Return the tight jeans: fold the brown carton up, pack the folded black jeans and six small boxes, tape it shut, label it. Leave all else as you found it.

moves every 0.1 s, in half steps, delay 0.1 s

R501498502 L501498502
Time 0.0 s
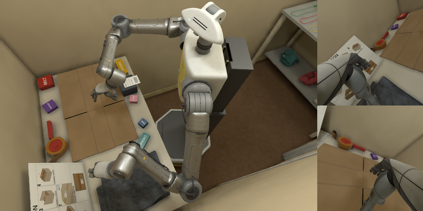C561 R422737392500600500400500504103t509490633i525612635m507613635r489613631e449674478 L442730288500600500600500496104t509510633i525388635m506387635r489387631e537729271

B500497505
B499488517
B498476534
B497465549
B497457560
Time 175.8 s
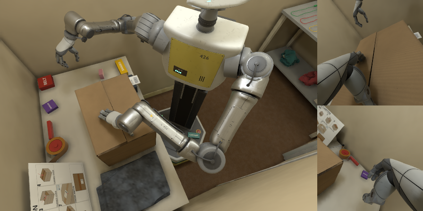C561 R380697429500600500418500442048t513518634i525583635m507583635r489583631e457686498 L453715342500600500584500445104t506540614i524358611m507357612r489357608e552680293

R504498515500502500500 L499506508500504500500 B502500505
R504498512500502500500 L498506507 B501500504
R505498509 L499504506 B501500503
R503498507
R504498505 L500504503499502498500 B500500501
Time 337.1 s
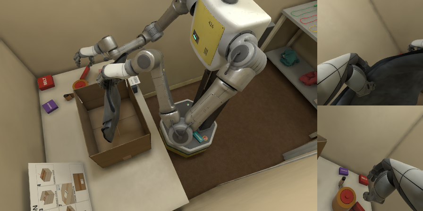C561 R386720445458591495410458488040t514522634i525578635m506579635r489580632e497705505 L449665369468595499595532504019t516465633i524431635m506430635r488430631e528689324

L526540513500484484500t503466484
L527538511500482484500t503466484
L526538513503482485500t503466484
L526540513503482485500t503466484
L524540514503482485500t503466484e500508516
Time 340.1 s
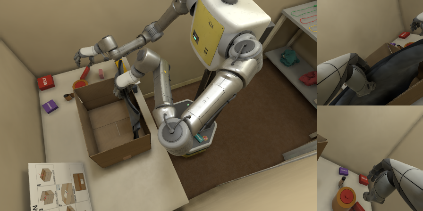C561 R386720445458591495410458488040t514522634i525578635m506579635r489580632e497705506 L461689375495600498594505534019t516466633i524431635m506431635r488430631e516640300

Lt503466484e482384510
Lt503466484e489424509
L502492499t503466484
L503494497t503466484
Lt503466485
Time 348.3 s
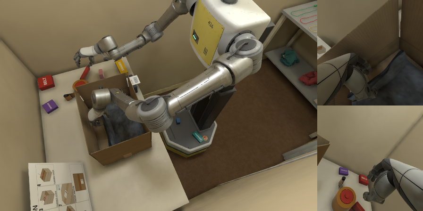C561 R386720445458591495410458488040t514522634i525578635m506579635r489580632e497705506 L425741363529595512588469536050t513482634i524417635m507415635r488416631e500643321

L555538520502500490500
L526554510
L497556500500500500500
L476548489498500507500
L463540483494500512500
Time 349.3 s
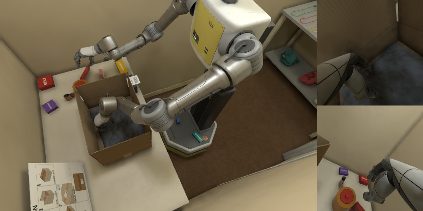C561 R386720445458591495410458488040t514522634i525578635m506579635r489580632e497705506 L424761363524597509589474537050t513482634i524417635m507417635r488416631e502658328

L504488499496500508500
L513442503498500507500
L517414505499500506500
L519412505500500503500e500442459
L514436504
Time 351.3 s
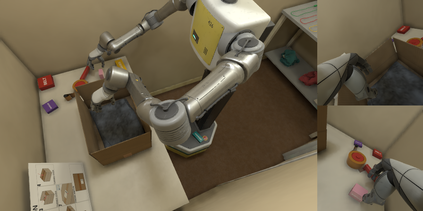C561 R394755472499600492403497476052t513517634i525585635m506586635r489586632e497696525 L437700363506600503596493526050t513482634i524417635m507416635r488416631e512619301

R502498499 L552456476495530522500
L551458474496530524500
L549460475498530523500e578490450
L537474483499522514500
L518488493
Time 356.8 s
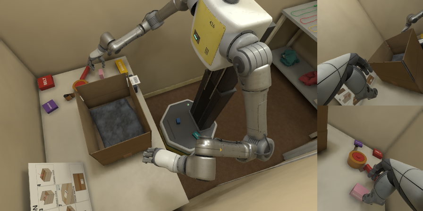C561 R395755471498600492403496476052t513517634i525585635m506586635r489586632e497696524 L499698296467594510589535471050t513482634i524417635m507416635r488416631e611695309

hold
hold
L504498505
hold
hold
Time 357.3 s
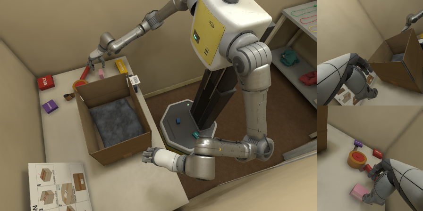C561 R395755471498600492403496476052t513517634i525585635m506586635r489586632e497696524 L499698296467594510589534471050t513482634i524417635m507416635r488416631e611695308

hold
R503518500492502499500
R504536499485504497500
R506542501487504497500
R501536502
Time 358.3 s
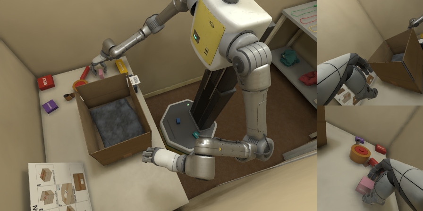C561 R395770471500599484402496478052t513517634i525585635m506586635r489586632e498700519 L498698296467594510589534471050t513482634i524417635m507416635r488416631e611695309

R501504502
hold
hold
R501498502
hold
R500500503
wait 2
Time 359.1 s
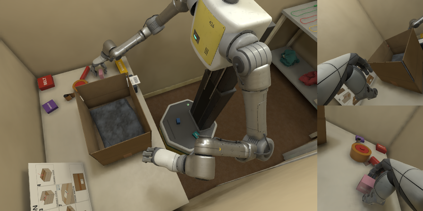C561 R395771471500599484402496478052t513517634i525585635m506586635r489586632e498701518 L498698296467594510589534471050t513482634i524417635m507416635r488416631e611695309

hold
R501498502t501506500i500497500m500496500r500496500
Rt501508500i500495500m500495500r500495500
Ri500495500m500495500r500495500
Rt501505500i500495500m500495500r500494500
Rt501505500i500495500m500495500r500494500
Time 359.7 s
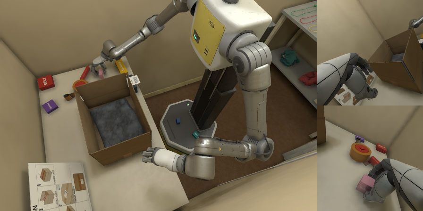C561 R395772471500599484402496478040t514524635i525581635m506581635r489581632e498700518 L498698296467594510589534471050t513482634i524417635m507416635r488416631e611695309

Ri500495500m500495500r500494500
Rt501505500i500495500m500495500r500494500
Rt501505500i500495500m500495500r500494500
Rt501505500i500495500m500495500r500494500
Rt501505500i500495500m500495500r500494500
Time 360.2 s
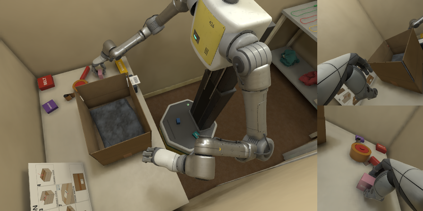C561 R395771471500599484402496478026t515530635i525573636m506573635r489571632e498700518 L498698296467594510589534471050t513482634i524417635m507416635r488416631e611695309

Rt500504499i500498500m500499500r500498499
Rt501511497i500496499m500499499r500497499
Rt502517494i499493497m500497498r500497499
Rt502519494i499491497m500495498r500497499
Rt502518495i499489497m500494498
Rt501517495
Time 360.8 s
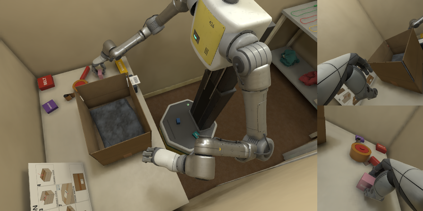C561 R395772471500599484402496478023t516532634i525572635m507572635r488569632e498700518 L498698296467594510589534471050t513482634i524417635m507416635r488416631e611695309

Rt501517495
Rt501518495
Rt501518494i499490497
R501482502t501518494
R501456502t501518494
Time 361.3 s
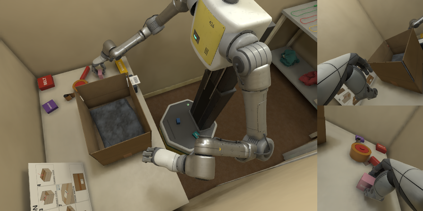C561 R395771471500599484402496478022t516532634i525571635m507571635r488569631e498700518 L498698296467594510589534471050t513482634i524417635m507416635r488416631e611695309

R500436500t501518495
R502430496t501518495
R497422487504498505500t501518495
R494408474509496511500t501518495
R493400462513496513500t501518495
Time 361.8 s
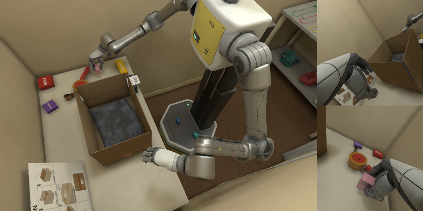C561 R394753469497599486403494478022t516532634i525571635m507571635r488569631e498698523 L499698296467594510589534471050t513482634i524417635m507416635r488416631e611695309

R492398458513496513500t501518495
R490398456514494514500t501518494e465482492
R490398456513494516500t501518494e461478490
R490400456513494516500t501518494e457478486
R490400456514494514500t501518495
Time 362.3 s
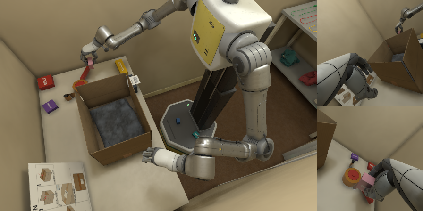C561 R391726458484599498405484472022t516532634i525571635m507571635r488569631e492694522 L498698296467594510589534471050t513482634i524417635m507416635r488416631e611695308

R495400453514492514500t501518495
R503404446513488513500t501518495
R518418436512484508500t501518495
R533436427507478502500t501518495
R550456418503470497500t501518495
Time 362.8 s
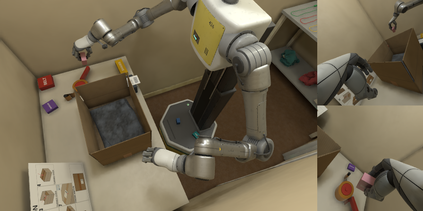C561 R392702443472596508411478460022t516532634i525571635m507571635r488569631e481688517 L498698296467594510589534471050t513482634i524417635m507416635r488416631e611695308

R561476417501468492500t501518494
R568490419500466487500t501518494
R570496418499466486500t501518494i498490497e480490475
R570498418499466486500t501518495
R567498417499466486500t501518495
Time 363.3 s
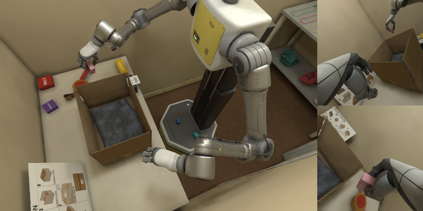C561 R408698421479598502426485435022t516532634i525571635m507571635r488569631e475685510 L499698296467594510589534471050t513482634i524417635m507416635r488416631e611695308

R568498416497466487500t501518495
R571498416497466487500t501518495
R570496418499466486500t501518495
R568498416497466484500t501518495
R568498416496466485500t501518495
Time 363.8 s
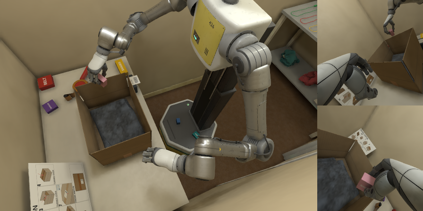C561 R427697398490600497448492415022t516532634i525571635m507571635r488568631e470684500 L499698296467594510589534471050t513482634i524417635m507416635r488416631e611695308

R570498418497466487500t501518494
R568498416499466486500t501518494
R570496415499466486500t501518494
R568496416497466487500t501518495
R568496416497466487500t501517495r501498499
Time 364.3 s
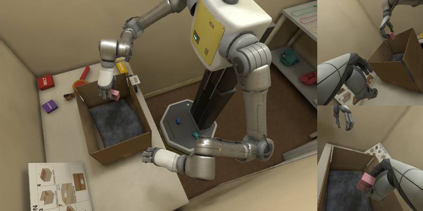C561 R445697375504600496476497403022t516532634i525571635m507571635r488568631e465681483 L498698296467594510589534471050t513482634i524417635m507416635r488416631e611695308

R568500416499466486500t501517495
R567504417499466486500t501518495
R559518426497466487500t501518495
R548544438497466490500t501518495r500499500
R532568456496470495500t501518495
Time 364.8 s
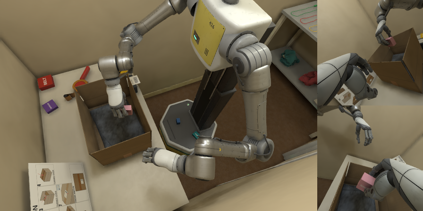C561 R462700353516599499508498400022t516532634i525571635m507571635r489569631e464677463 L499698296467594510589534471050t513482634i524417635m507416635r488416631e611695308

R515586475496474498500t501518495
R503594487497476500500t501518495r500498499
R498598494498478501500t500518495
R498598494498480501500t500518495
R499596493498480501500t500518494
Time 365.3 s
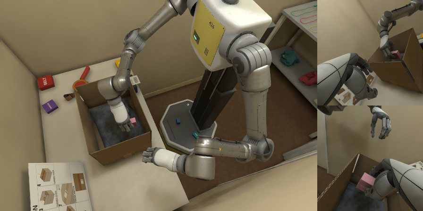C561 R465725347517598502531496405022t515532634i525571635m507571635r489569631e469680454 L498698296467594510589534471050t513482634i524417635m507416635r488416631e611695308

R499594493497478503500t500518494
R499594493497478503500t500518494r501499500
R500584497498482501500t500518495
R502564499498488501500t500517495
R500548500t500517495
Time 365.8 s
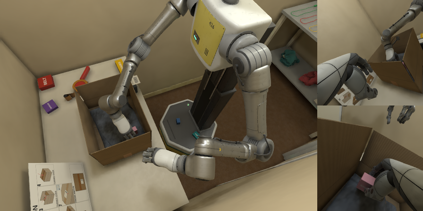C561 R464749345517598504548495413022t516532634i525571635m507571635r489569631e476682442 L499698296467594510589534471050t513482634i524417635m507416635r488416631e611695308

R501536502500498503500t500518495
R501522504t500518495
Rt500518495
Rt500518495
Rt500518495
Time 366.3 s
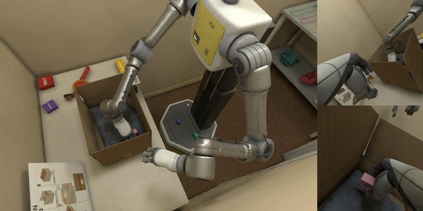C561 R464756344516599504550496414022t515532634i525571635m507571635r489569631e479682437 L499698296467594510589534471050t513482634i524417635m507416635r488416631e611695308

R503498503t500518495
Rt500518494
Rt500518494
R503496503t500518494
Rt500517495
Rt500517495
Rt500517495
Rt500517495
R503500503t500517495
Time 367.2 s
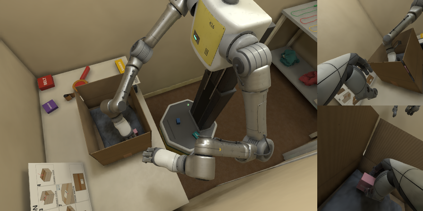C561 R464756344516599504550496413022t516532634i525571635m507571635r489569631e479682437 L499698296467594510589534471050t513482634i524417635m507416635r488416631e611695308

R503510503t500517495e501490486
R503522503t500517495e501484479
R501528504t500517495e503482472
R501526504t500517495e504482471
R503514503t500517495
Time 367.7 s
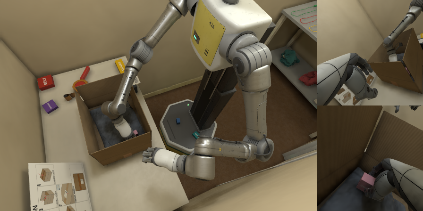C561 R464762345516599504550496414022t516532634i525571635m507571635r489569631e479680434 L499698296467594510589534471050t513482634i524417635m507416635r488416631e611695308

Rt500517495
Rt500517495
Rt500517495
Rt500517495
Rt500517495
Rt500517495r500498500
R501496504t500517495
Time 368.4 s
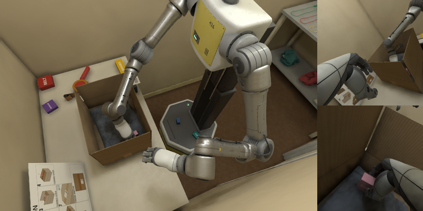C561 R464763345516599504550496413022t516532634i525571635m507571635r489569631e480679432 L499698296467594510589534471050t513482634i524417635m507416635r488416631e611695309

Rt500517495
Rt500517495r500497499
Rt500517495
R503496503t500517495
Rt500509498i500495499m500497499r500499500
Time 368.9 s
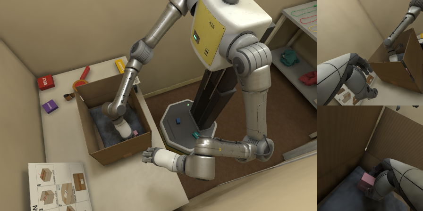C561 R464763345516599504550496413022t516532634i525571635m507571635r489569631e480679432 L499698296467594510589534471050t513482634i524417635m507416635r488416631e611695309

Rt500501500i500499500m500500501r500501500
Rt500499500i500501500m500501500
Rr500501500
Rt500500499i500501499m500501499r500501500
Rt500500499i500501500m500501500r500502500
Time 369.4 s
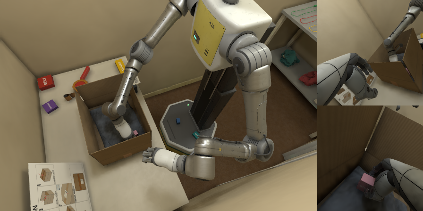C561 R464763344516599504550496413026t515530635i525572635m507573635r489570631e480679432 L499698296467594510589534471050t513482634i524417635m507416635r488416631e611695309

Rt499496500i500505500m500505500r500506500
Rt498490500i500508500m500508500r500510500
Rt499492500i500506500m500506500
Rt499496500m500502500
hold
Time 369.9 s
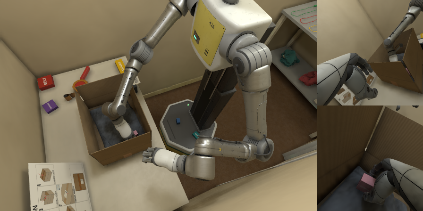C561 R464763344516599504550496413042t514521634i525580635m507580635r489580632e480679432 L499698296467594510589534471050t513482634i524417635m507416635r488416631e611695309

hold
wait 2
R503470503
R503444503
R502430506
R501426507
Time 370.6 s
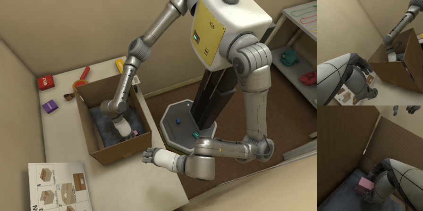C561 R464756344515599504550496414041t514522634i525580635m507579635r489581632e476679437 L499698296467594510589534471050t513482634i524417635m507416635r488416631e611695309

R498412507
R494400508e460464527
R492396509e458458524
R493396511e464458519
R493396511e469458515
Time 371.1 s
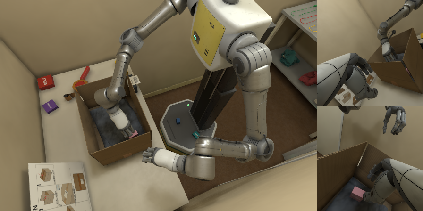C561 R463732346515599504550496413041t514522634i525580635m507579635r489581632e466672447 L499698296467594510589534471050t513482634i524417635m507416635r488416631e611695309

R492394512
R488396517499502498500
R483402527500506500500
R468420546497514503500
R455440565497524505500
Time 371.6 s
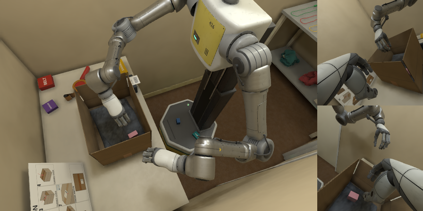C561 R459705351514599503547496412041t514522634i525580635m507579635r489581632e457662454 L499698296467594510589534471050t513482634i524417635m507416635r488416631e611695309

R445460578495530507500
R443474585495530507500
R443482585495532509500
R443484585495532509500
R442482584495532509500
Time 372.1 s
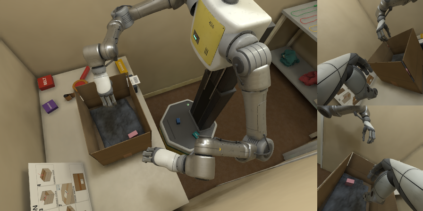C561 R443696371506600495521494402041t514522634i525580635m507579635r489581632e453660479 L498698296467594510589534471050t513482634i524417635m507416635r488416631e611695309

R446484580496530508500
R466490551497518505500e505494550
R490496519
hold
hold
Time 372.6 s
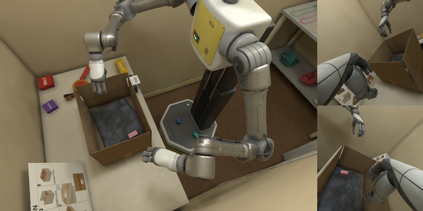C561 R433694384500600491505491401041t514522634i525580635m507579635r489581632e455660496 L499698296467594510589534471050t513482634i524417635m507416635r488416631e611695308

hold
R502498506500502500500
R502498506e508522491
R503498503500500500500e524558473
Re536582455
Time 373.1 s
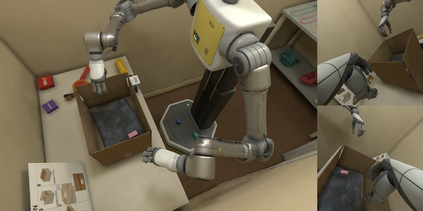C561 R434694384500600491504491400041t514522634i525580635m507579635r489581632e455662496 L499698296467594510589534471050t513482634i524417635m507416635r488416631e611695308

Re544588443
Re548584435
Re552576427
Re554568420
Re556558413
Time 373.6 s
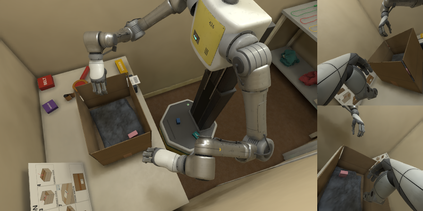C561 R434694384500600491504491401041t514522634i525580635m507579635r489581632e467684482 L499698296467594510589534471050t513482634i524417635m507416635r488416631e611695308

Re555546409
R501498502e555536403
Re547522415
hold
hold
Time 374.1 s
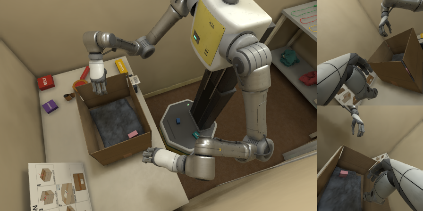C561 R434694383501600491504491401041t514522634i525580635m507579635r489581632e482696460 L499698296467594510589534471050t513482634i524417635m507416635r488416631e611695308

hold
B501499500
B506496501
R501500502 B514490502
B524484503
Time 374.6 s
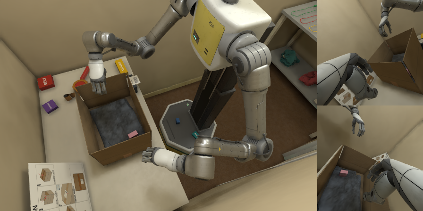C561 R432693384500600492504492400041t514522634i525580635m507579635r489581632e482696459 L498698296467594510589535472050t513482634i524417635m507416635r488416631e610695309

B533478504
B541472505
B547468506
B551466507
B553465507
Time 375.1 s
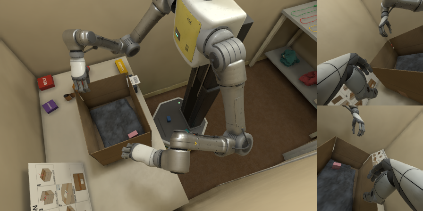C561 R408694387500600491506491401041t514522634i525580635m507579635r489581632e459696463 L475698301467594510590534473050t513482634i524417635m507416635r488416631e590695315

B553464507
B551465507
B547468506
B542472505
B534477504
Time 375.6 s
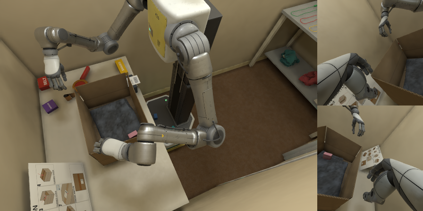C561 R378694391501600491509491401041t514522634i525580635m507579635r489581632e427696467 L446698306467594509591534475050t513482634i524417635m507416635r488416631e562695323

B526483504
B516489502
hold
hold
hold
